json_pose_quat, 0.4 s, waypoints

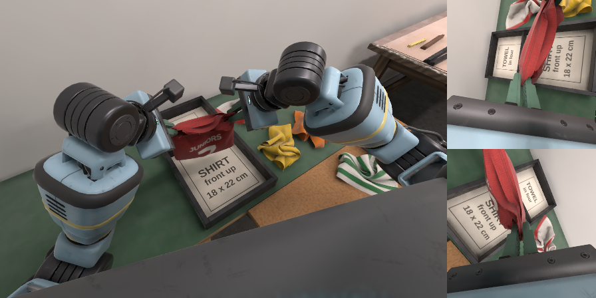R 482 -139 1056, 53 31 -79, 83 0 56, 8. L 470 14 1059, 56 -32 -76, -83 -20 -52, 6. Base. Head -15 52. Camera 130 -19 1398, 59 -16 -79, -26 -97 0
{"right": {"position": [0.482, -0.139, 1.056], "rotation": [0.098, 0.634, 0.701, 0.312], "gripper": 0.008}, "left": {"position": [0.470, 0.014, 1.059], "rotation": [0.069, -0.699, 0.627, -0.336], "gripper": 0.006}, "base": [0.000, 0.000, 0.000], "head": [-0.263, 0.909]}

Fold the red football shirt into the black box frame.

{"right": {"position": [0.460, -0.173, 1.053], "rotation": [0.070, 0.592, 0.746, 0.297], "gripper": 0.004}, "left": {"position": [0.429, -0.021, 1.054], "rotation": [-0.001, -0.742, 0.585, -0.326], "gripper": 0.007}}
